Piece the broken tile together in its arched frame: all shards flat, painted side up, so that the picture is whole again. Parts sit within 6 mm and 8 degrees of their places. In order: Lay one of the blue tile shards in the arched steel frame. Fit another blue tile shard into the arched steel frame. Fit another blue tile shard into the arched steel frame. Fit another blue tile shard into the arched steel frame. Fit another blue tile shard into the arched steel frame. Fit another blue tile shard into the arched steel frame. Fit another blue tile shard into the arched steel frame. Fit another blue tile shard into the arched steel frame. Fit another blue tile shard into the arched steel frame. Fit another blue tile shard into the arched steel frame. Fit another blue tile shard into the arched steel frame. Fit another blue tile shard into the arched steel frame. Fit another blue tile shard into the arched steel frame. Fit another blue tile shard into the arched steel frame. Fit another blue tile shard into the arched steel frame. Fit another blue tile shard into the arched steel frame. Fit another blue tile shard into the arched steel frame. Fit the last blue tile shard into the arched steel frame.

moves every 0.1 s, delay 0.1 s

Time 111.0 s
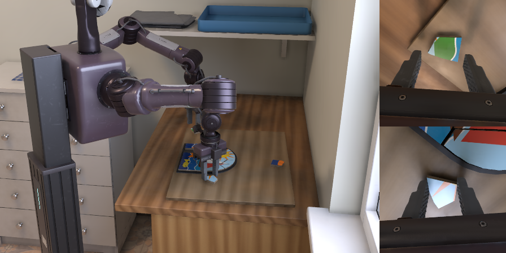C524 R515716641500600500581500559038e516617573 L501713743500600500553500415056e434614758

R501488511500517500500
R503491519500529500500
R505493525500538500500
R505493527500543500500e510494529
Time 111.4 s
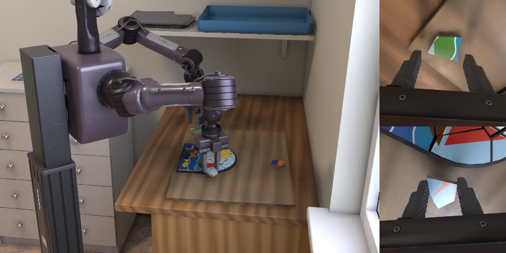C524 R516712645500600500593500537038e517616577 L501713743500600500553500415056e434614758

R505494528500545500500
R505495528500545500500
R506497528500545499500
R506498528500545499500
